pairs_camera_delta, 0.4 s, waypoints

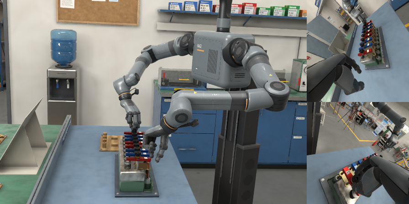R -101 122 1816, -6 97 23, 53 22 -82, 21, tips 17 28 122, 25 68 124, 6 63 123, -13 42 57. L 2 200 1345, -18 98 11, 66 21 -73, 13, tips 16 -26 123, 25 -67 125, 6 -43 74, -13 -40 67. Base. Camera 719, 5 -97 -23

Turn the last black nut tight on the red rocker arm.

R: position x=+3 y=-1 z=+0 rotation rx=+0.2 ry=+0.0 rz=-0.1 grip=+3 thumb thumb_x=+0 thumb_y=+0 thumb_z=+1 index index_x=+0 index_y=-1 index_z=+0 middle middle_x=+0 middle_y=+6 middle_z=+1 ring ring_x=+0 ring_y=-2 ring_z=+8 | L: position x=+2 y=-1 z=+0 rotation rx=+0.0 ry=+0.0 rz=+0.1 grip=+1 thumb thumb_x=+0 thumb_y=+0 thumb_z=+0 index index_x=+0 index_y=+0 index_z=+0 middle middle_x=+0 middle_y=+0 middle_z=+0 ring ring_x=+0 ring_y=+0 ring_z=+0 | base forward=+0 left=+0 turn_left=+0.0
